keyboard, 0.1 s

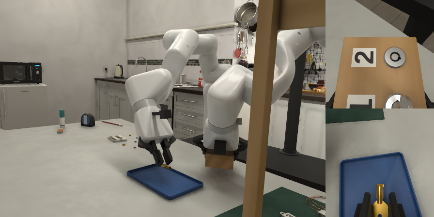R 6 252 735, 35 73 -59, -86 0 -51, 21. L 187 265 812, 15 77 62, 97 0 -23, 80. Camera 325, 0 15 99, 100 -3 0

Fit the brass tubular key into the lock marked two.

R> d1 r3 w3 e1 l2 x21 L> r1 s1 x10
